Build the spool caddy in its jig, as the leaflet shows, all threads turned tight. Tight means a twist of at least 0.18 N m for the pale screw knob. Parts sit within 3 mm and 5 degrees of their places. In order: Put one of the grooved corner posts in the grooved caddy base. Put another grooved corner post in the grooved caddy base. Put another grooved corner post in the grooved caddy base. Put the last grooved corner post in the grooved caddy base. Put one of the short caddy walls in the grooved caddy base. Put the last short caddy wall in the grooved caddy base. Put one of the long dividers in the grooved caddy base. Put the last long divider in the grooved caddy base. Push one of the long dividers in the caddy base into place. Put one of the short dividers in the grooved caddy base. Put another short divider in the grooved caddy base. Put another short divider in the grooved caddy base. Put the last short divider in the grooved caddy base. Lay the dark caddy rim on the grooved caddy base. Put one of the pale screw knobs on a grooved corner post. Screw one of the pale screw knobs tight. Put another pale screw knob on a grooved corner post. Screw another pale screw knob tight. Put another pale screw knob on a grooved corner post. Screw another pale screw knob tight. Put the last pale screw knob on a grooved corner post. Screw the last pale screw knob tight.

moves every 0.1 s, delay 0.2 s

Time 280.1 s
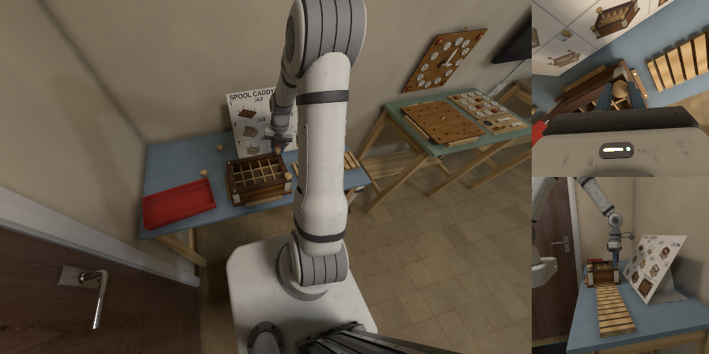C556 R513660390500600499593500463029e521531330

R500499500500559499500
R500499500500560500500
R500499500500560500500
R500499500500560500500
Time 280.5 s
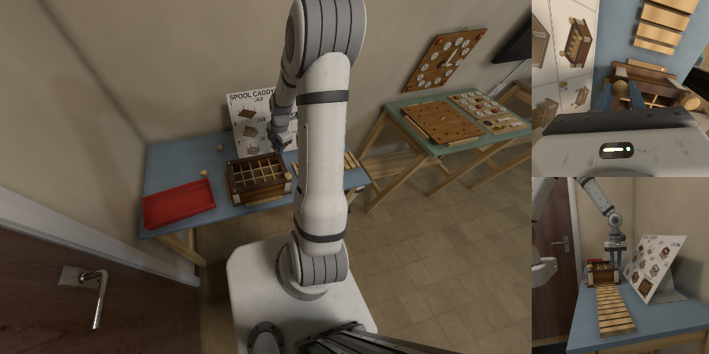C556 R513660390500600499536499407029e521531330

R500499500500559499500
R500499500500559499500
R500499500500559499500
R500499500500560500500
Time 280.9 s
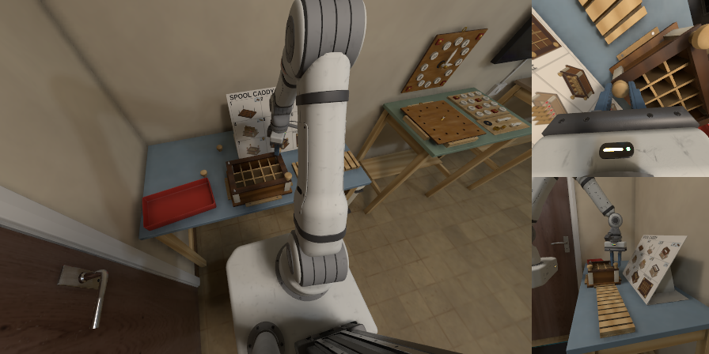C556 R513660390500600499455499410029e521531330

R500499500500556500500
R500499500500537500500
hold
hold
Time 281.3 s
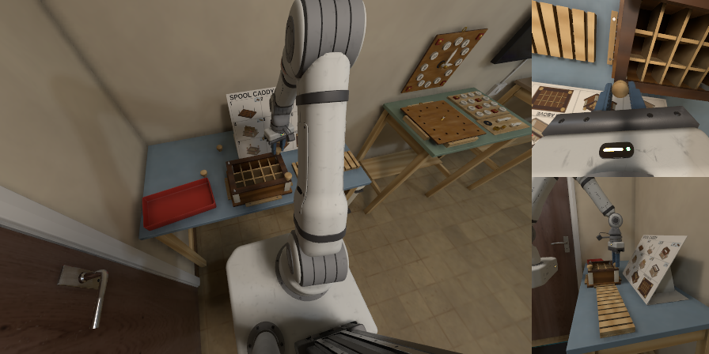C556 R513660390500600499407499464029e521531330

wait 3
R500498500
hold
hold
R500498500500499500510
R500498500500494500507
R500498500500475500500
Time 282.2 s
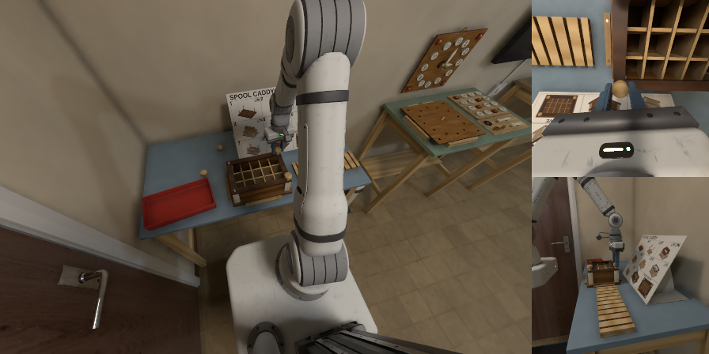C556 R513660390500600498407499463029e521531330

R500498500500455500500
R500500499500443501500
R500500499500441501500
R500500500500441501500
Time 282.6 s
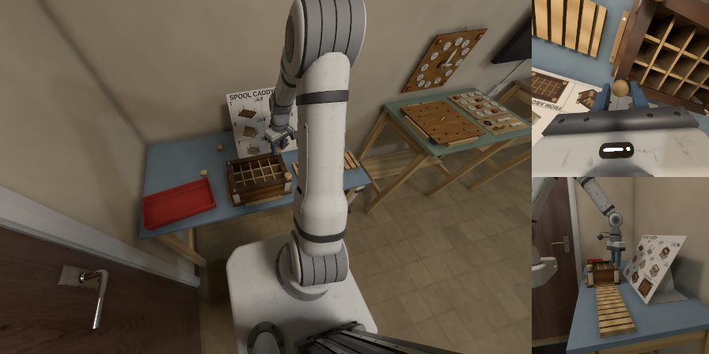C556 R513659390500600499437499422036e521531330

R500500500500441501500
R500500500500442501500
R500500499500442501500
R500500499500441500500
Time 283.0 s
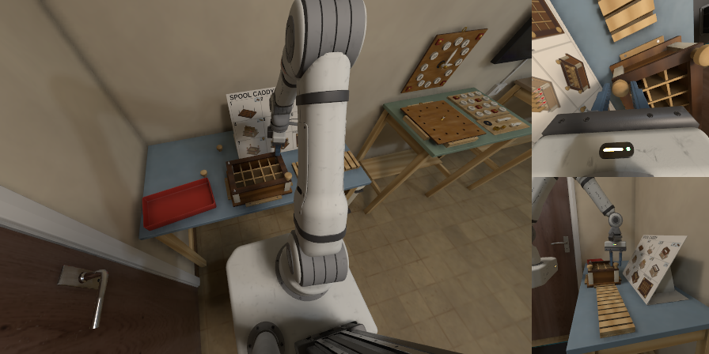C556 R513659390500600499524499403036e521530330

R500500500500441500500
R500500500500441501500
R500499500500441501500
R500499500500441501500
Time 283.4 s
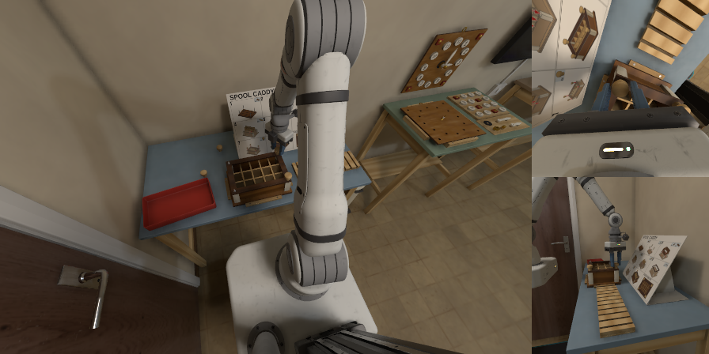C556 R513659390500600499587500452036e521530330

R500500500500441501500
R500500500500442501500
R500500500500442500500
R500499500500441500500
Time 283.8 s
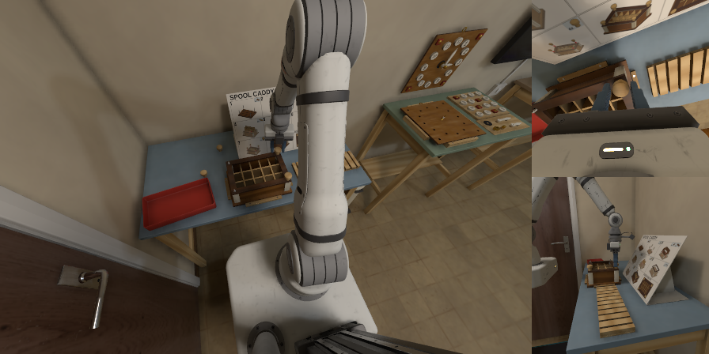C556 R513659390499600498598501521036e521531330

R500500500500441500500
R500500500500441501500
R500500500500441501500
R500500500500441501500
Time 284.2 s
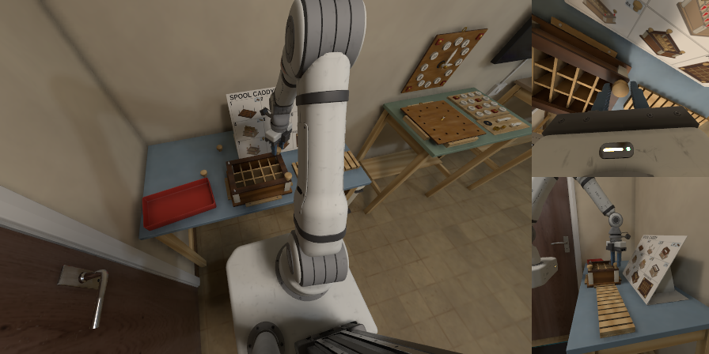C556 R513659390500600498551501586036e521531330

R501500500500442501500
R500500500500442501500
R500499500500441501500
R500499500500441500500
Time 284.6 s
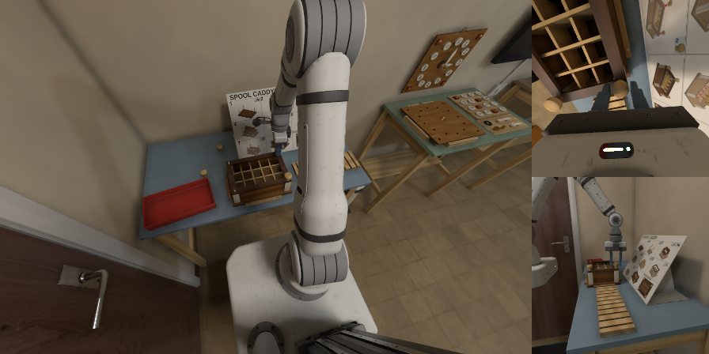C556 R513659390500600498463502593036e521531330

R500500500501441501500
R500500499500441501500
R500500499500445501488
R500499500500463500500
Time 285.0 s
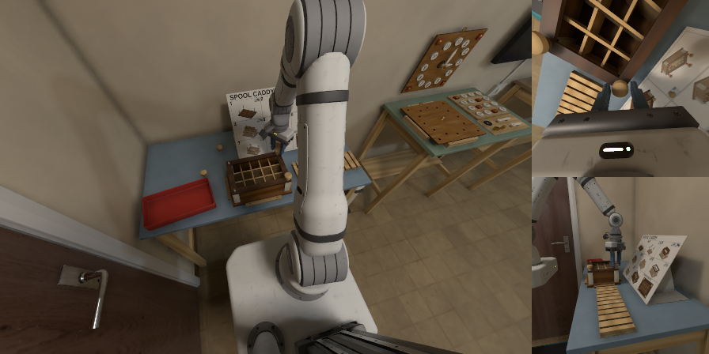C556 R513659390500600498411501545036e521531330

R500500500500486500500
R500500500500518500500
R500500500500543500500
R500500500500557499494
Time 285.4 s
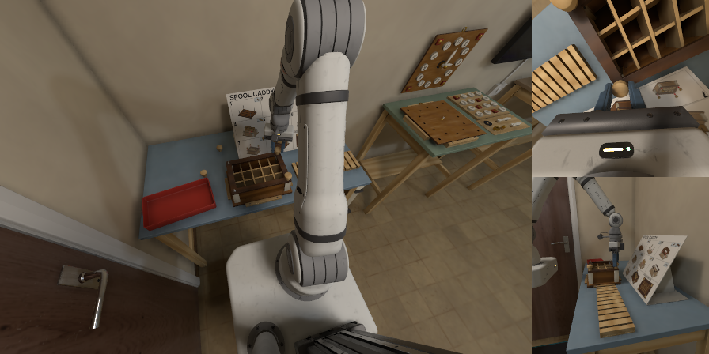C556 R513659390500600498403501523029e521531330

R500500500500559499500
R500500500500559499500
R500500500500560499500
R501500500500560499500
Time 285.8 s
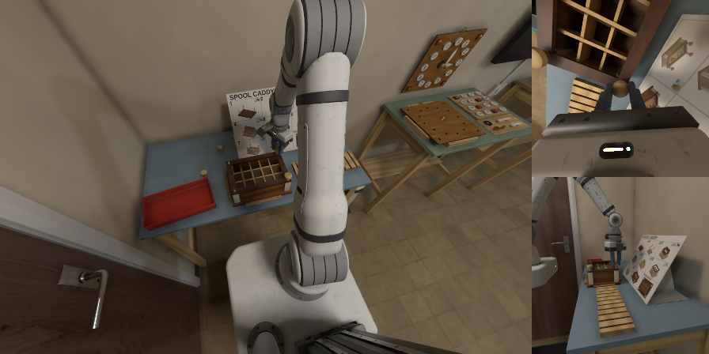C556 R513659390500600498449501586029e521531330

R501500500500559499500
R501500499500559499500
R501500499499560499500
R501499499499560499500
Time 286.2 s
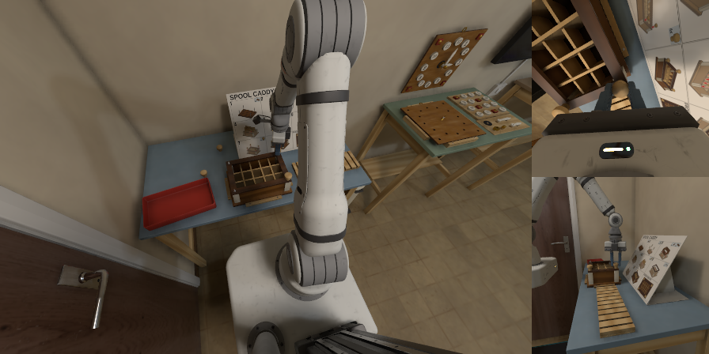C556 R513659390500600499539501592029e521531330

R500499499500559499500
R500499499500559499500
R500499499500560499500
R500499499500560500500
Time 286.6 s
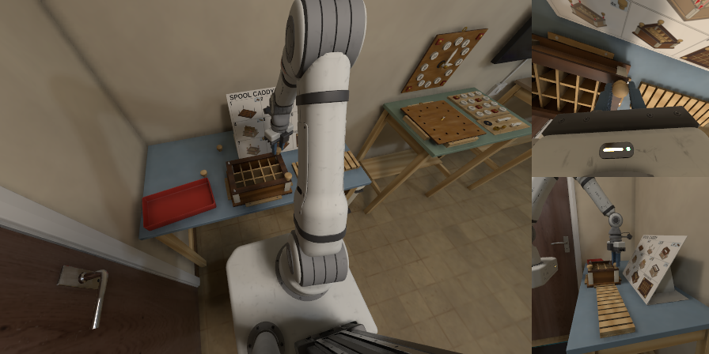C556 R513659390500600499590500543029e521531330

R500499499500560500500
R500499499500559499500
R499499499500559499500
R499499499500559499500
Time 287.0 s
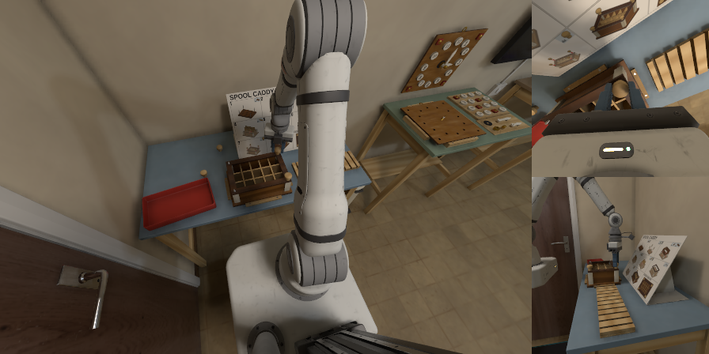C556 R513659390500600499588499453029e521530330

R499499499500560500500
R499499499500560500500
R499499499500560500500
R499499500500559500500
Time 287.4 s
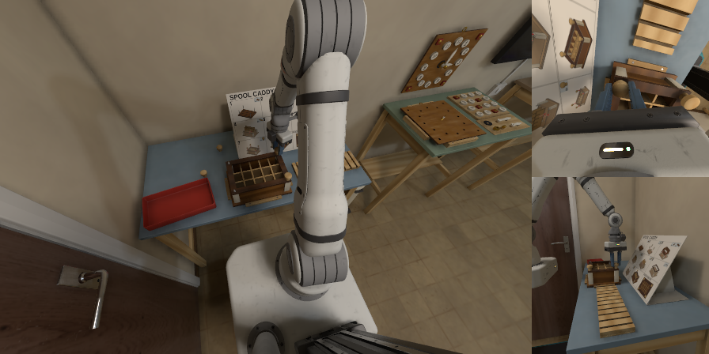C556 R513659390500600499535499406029e521530330

R499499500500559500500
R499499500500560500500
R499499500500560499500
R499499500500559499500
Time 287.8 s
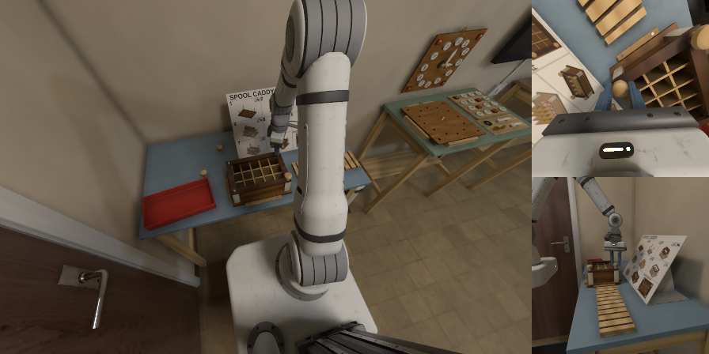C556 R513659390500600499455499411029e521530330

R499499500500555500500
R500499500500537500500
hold
R500499500500503500500
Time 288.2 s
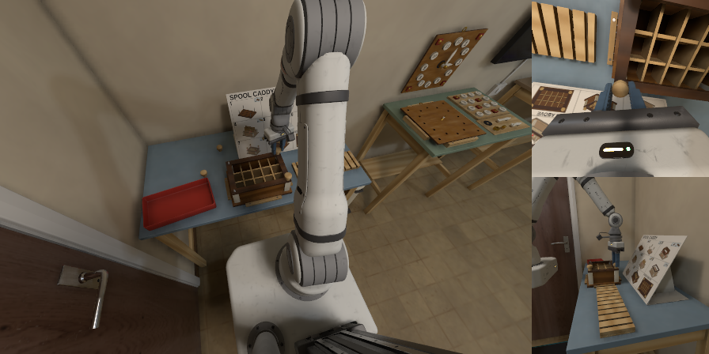C556 R513659390500600499407500462029e521531330

hold
hold
R500499500500498500510
R500499500500493500507
R500499500500475500500
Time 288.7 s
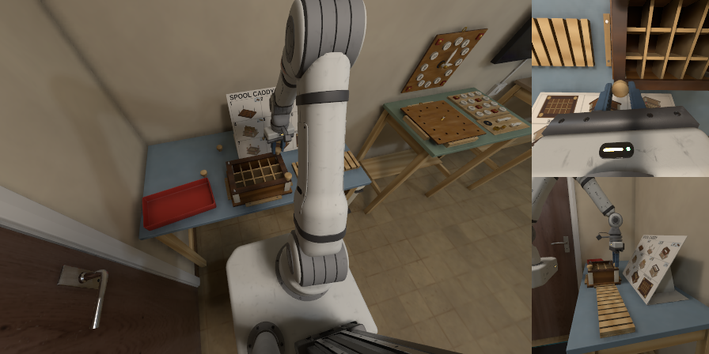C556 R513659390500600498407500464029e521531330

R500499500500455501500
R500500500500444501500
R500500500500441501500
R500500500500441501500
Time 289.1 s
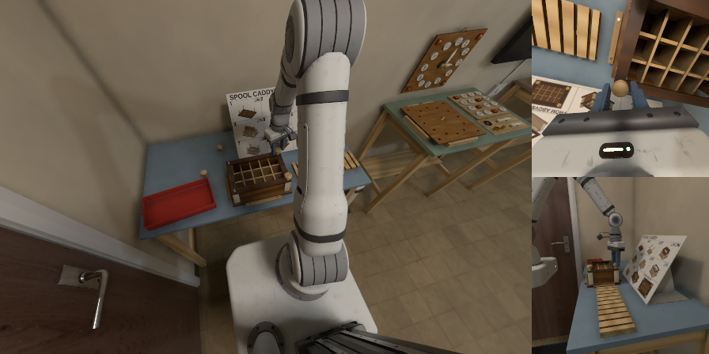C556 R513659390500600498429499429036e521531330

R500500500500441501500
R500500500500441501500
R500500500500441501500
R500500500500441501500
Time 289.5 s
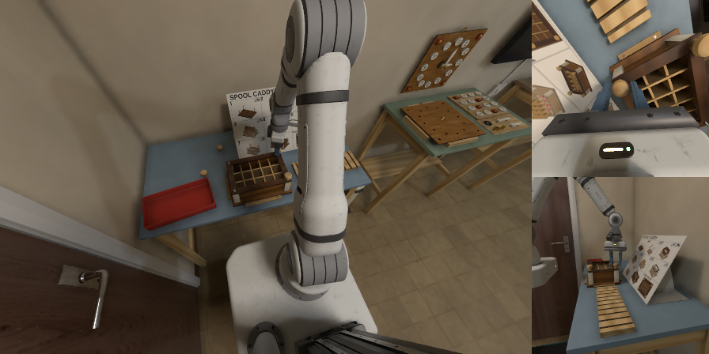C556 R513659390500600499514499401036e521531330

R500500500500441501500
R500500499500441501500
R500499499500441501500
R500499500500441500500
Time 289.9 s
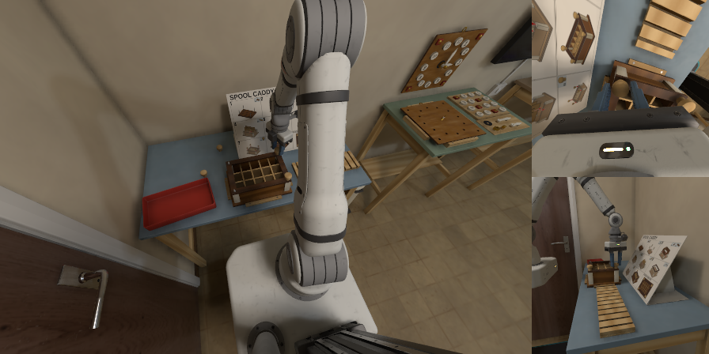C556 R513659390500600498582499443036e521531330

R500500500500442500500
R500500500500442501500
R500500500500441501500
R500499500500441501500
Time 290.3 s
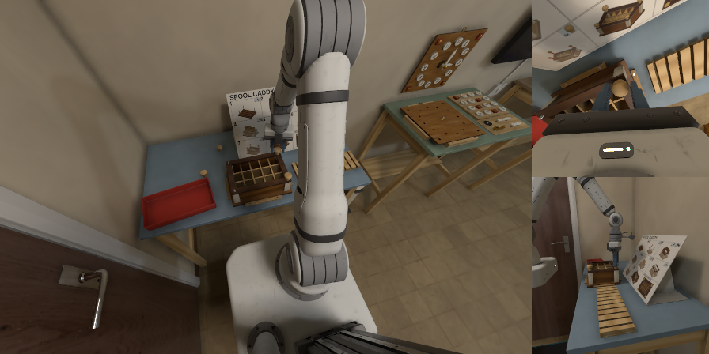C556 R513659390500600498599500510036e521531330

R500500500500441501500
R500500500500441501500
R501500500500441501500
R500500500500441501500
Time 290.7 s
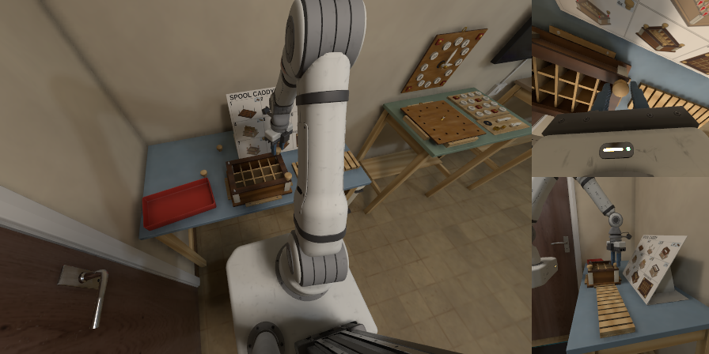C556 R513659390500600498551502586036e521531330

R500500500500441501500
R500500500501441501500
R500499500501441500500
R500499499500441500500
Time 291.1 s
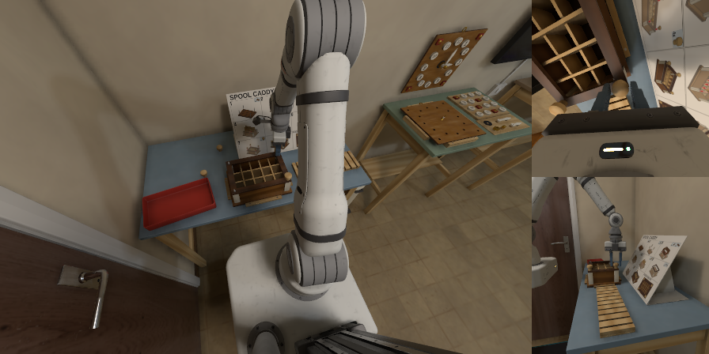C556 R513659390500600498472502596036e521531330

R500500500500441501500
R500500500500442501500
R500500500500445501486
R500500499500462500500
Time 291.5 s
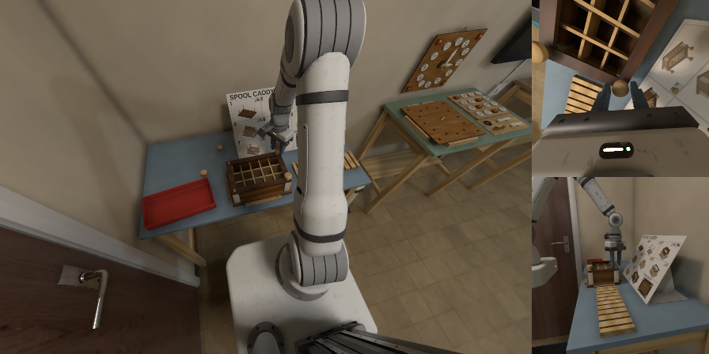C556 R513659390500600499411501545036e521531330

R500500500500486500500
R500500500500518500500
R500499500500543500500
R500499500500557499500
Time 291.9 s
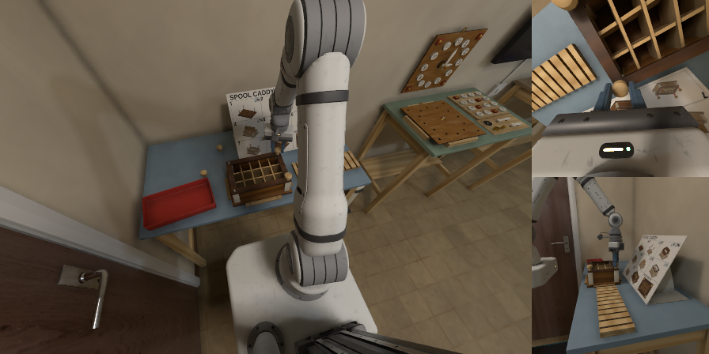C556 R513659390501600498401501516029e521531330

R500499500500560499500
R500499500500560499490
R500499500500559499500
R500499500500559499500
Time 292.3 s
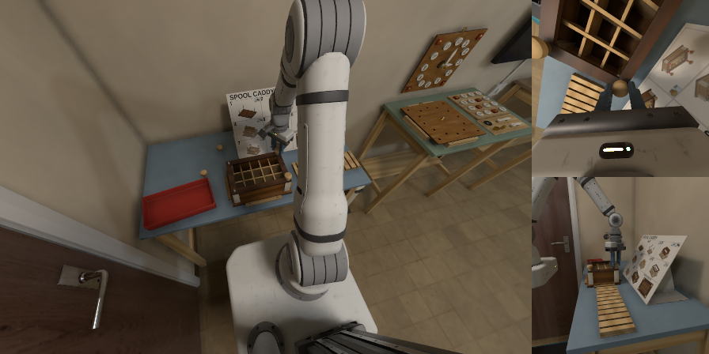C556 R513659390500600498449502586029e521531330

R500499500500560499500
R500499500500560499500
R500499500500560499500
R500499499500559499500
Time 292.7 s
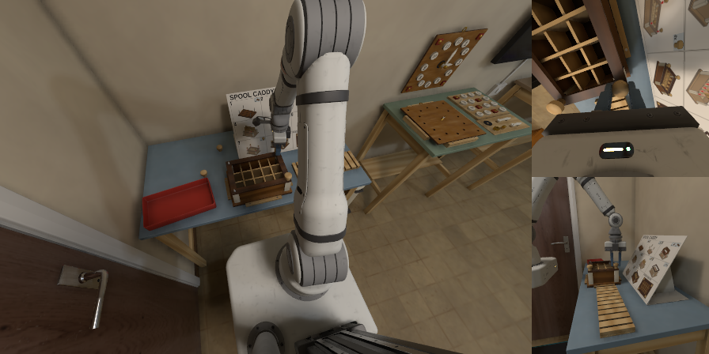C556 R513659390500600498519502598029e521531330

R500499499500559499500
R500499499500560499500
R500499499500560499500
R500499499500560499500
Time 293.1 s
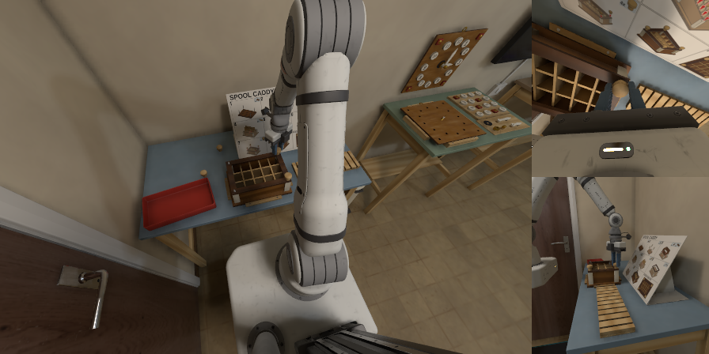C556 R513659390500600498585501553029e521531330

R500499499500559499500
R500499499500559499500
R500499499500560499500
R500499499500560499500
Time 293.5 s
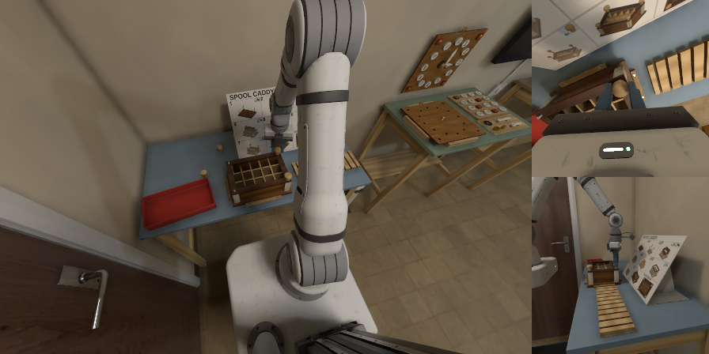C556 R513659390500600499593500463029e521531330

R500499499500560499500
R500499499500560500500
R499499499500559500500
R499499500500559499500
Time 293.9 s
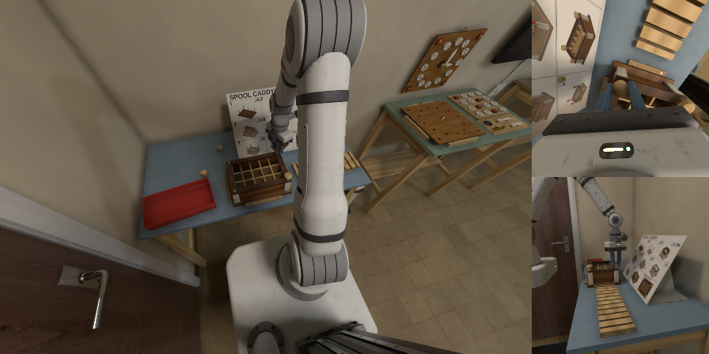C556 R513659390500600499544499410029e521530330

R499499500500558499500
R499499500500551500500
R499499500500542500500
R500499500500537500500
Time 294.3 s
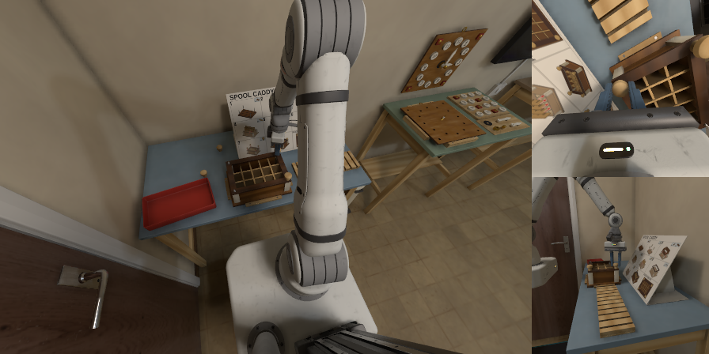C556 R513659390501600499466499406029e521531330

R500499500500536500500
R500499500500537500500
R500499500500535499500
R500499500500523499500
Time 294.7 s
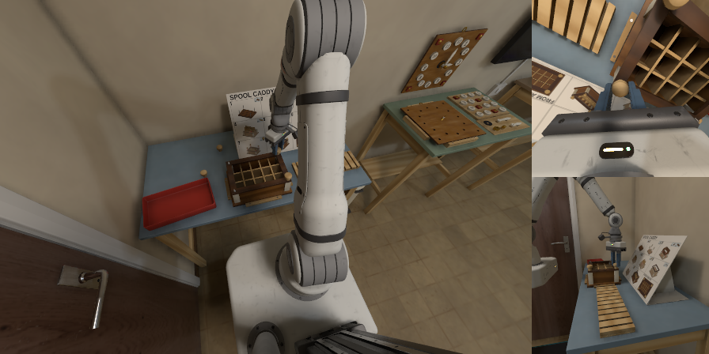C556 R513659390500600499420499440029e521531330

hold
hold
hold
R500500499500499500510
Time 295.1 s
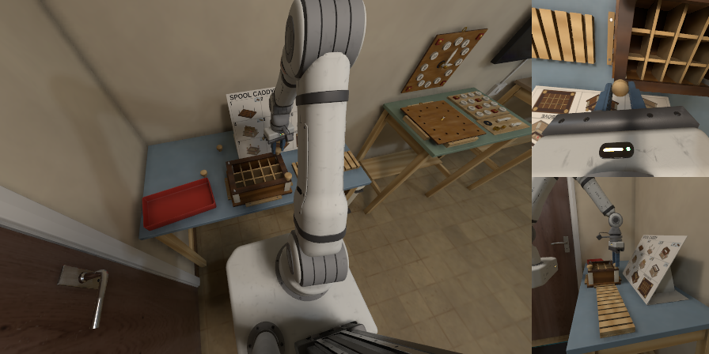C556 R513659390501600499410500457029e521531330

R500500499500494500508
R500500500500477501500
R500499500500459501500
R500500500500449501500
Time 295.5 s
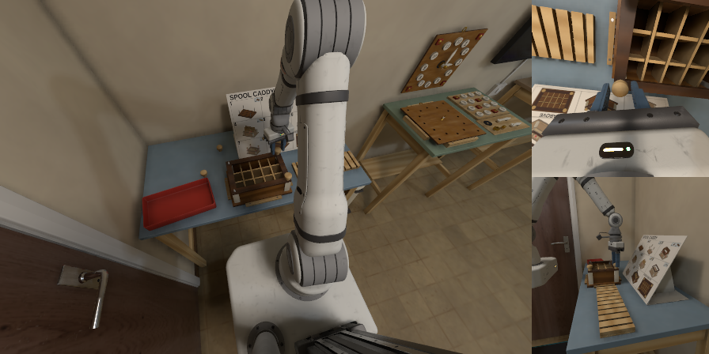C556 R513659390500600499420499440037e521530330

R500500499500447500500
R500500500500447500500
R500499500500447501500
R500499500500447501500
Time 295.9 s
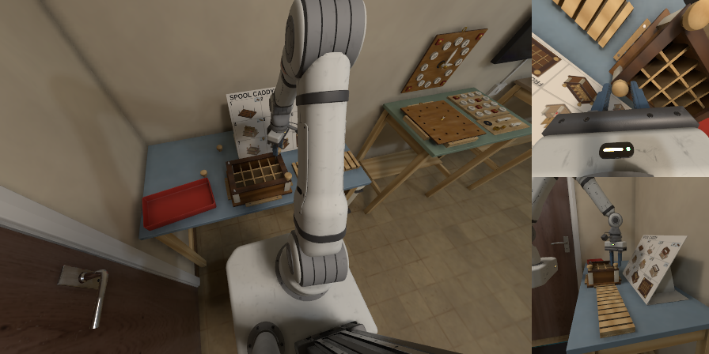C556 R513659390500600499472499404037e521530330

R500500500500447501500
R500500500500447500500
R500500500500450500485
R500500500500466500500
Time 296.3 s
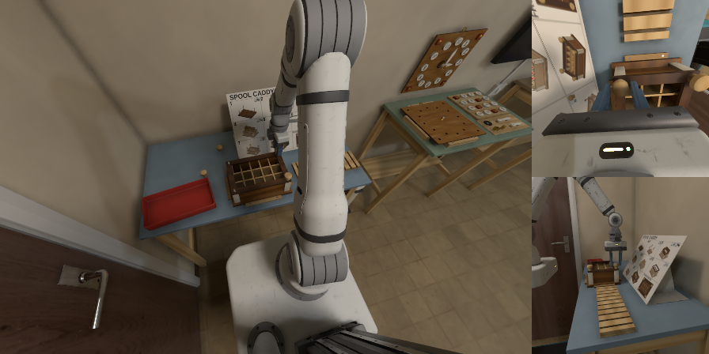C556 R513659390500600499552499415037e521530330

hold
R500500500500506500500
R500500500500518500500
R500500500500525500500
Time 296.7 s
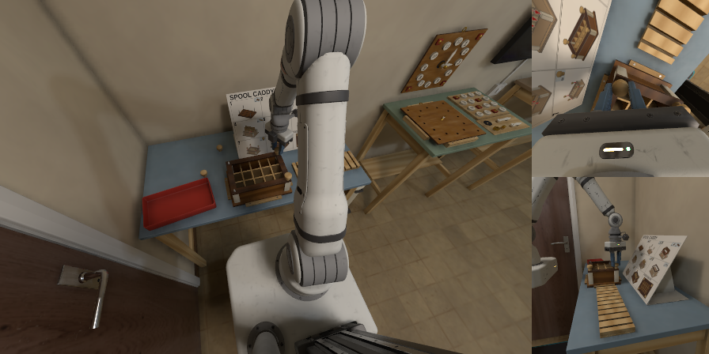C556 R513659390500600499563499423029e521530330

R500500500500525500500
R500500500500516500490
R500500500500507500500
hold
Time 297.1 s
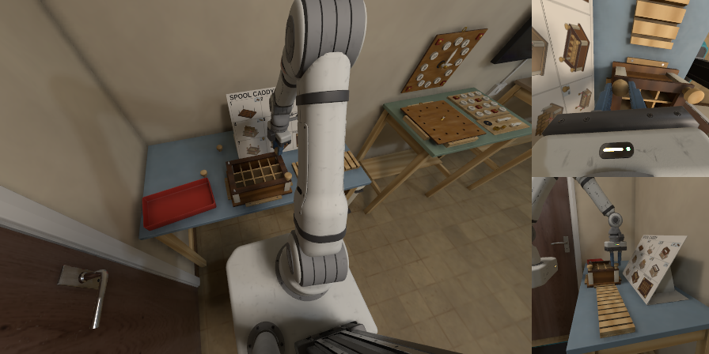C556 R513659390500600499541499409029e521530330

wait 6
R500501500
hold
hold
R500501500500506500500
R500501500500511500500
R500501500500514500500
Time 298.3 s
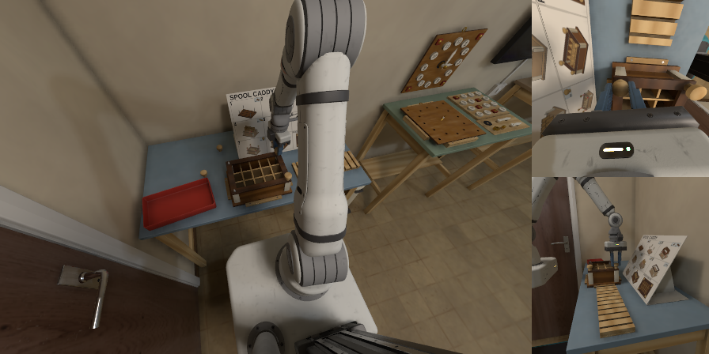C556 R513659390500600499540499408029e521531330

R500501500500514500500
R500500500500499500500
R500500500500494500500
hold
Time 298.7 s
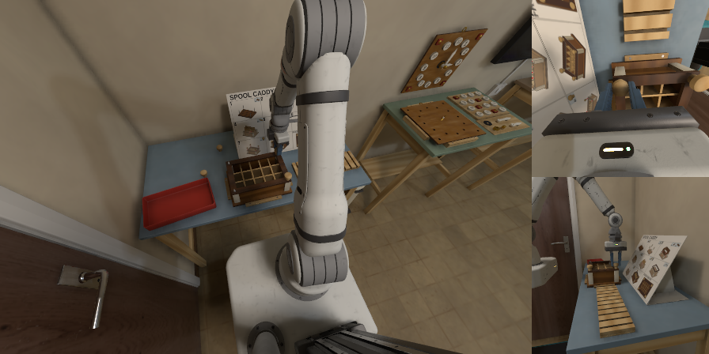C556 R513659390500600499526499404029e521530330

hold
hold
R500500500500507500500
R500500500500515500500
R500500500500519500500
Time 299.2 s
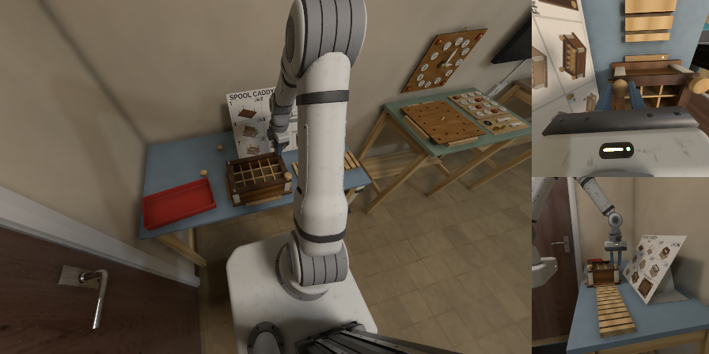C556 R513659390500600499528499404029e521530330

R500500500500517500500
R500500500500514500500
R500500500500511500500
R500500500500508500500
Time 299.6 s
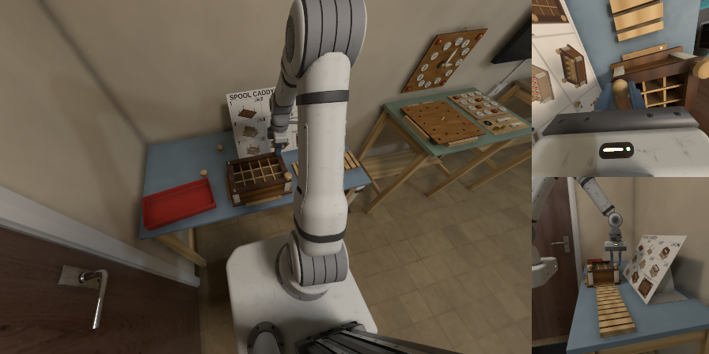C556 R513659390500600499505499400029e521530330

R500500500500505500500
hold
hold
R500500500500501500518
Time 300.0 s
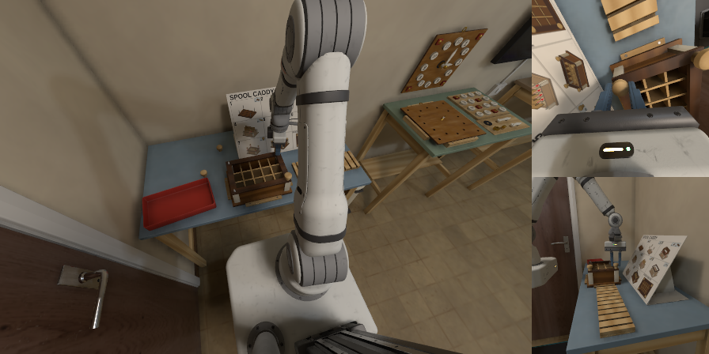C556 R513659390500600499498499400029e521530330

hold
hold
hold
hold
hold
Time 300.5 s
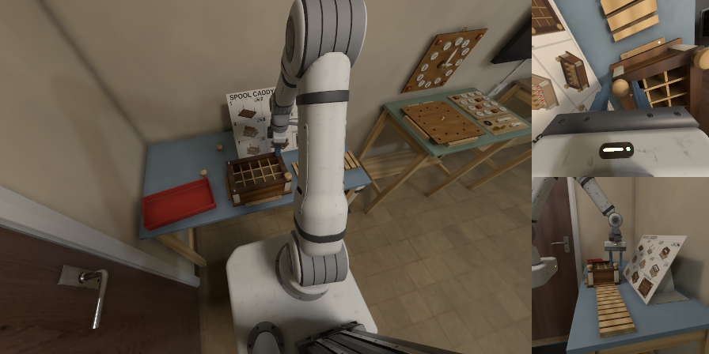C556 R512659390500600499497499400047e521530330

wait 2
R500500500500480500500
R500500500500460500500
R500500500500449500500
R500500500500449500500
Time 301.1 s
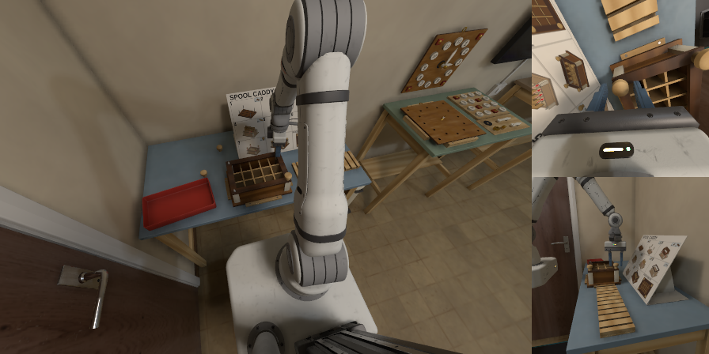C556 R513659390500600499514499401047e521531330

R500500500500448501500
R500498500500452501500
R501490500500468500500
R500480499
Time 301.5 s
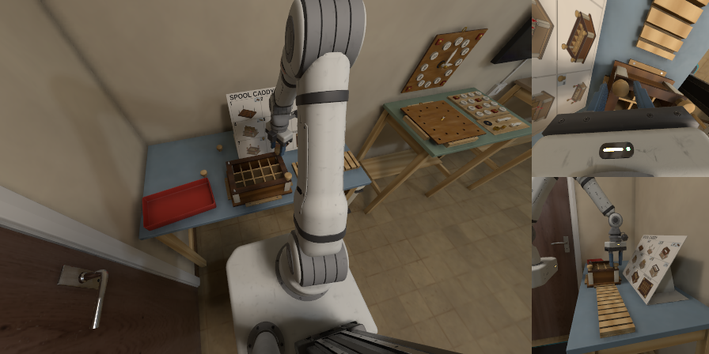C556 R512659390500600499581500441047e521531330

R499473499500497500500
R497474499
R489482499500497500500
R479493497500493500500
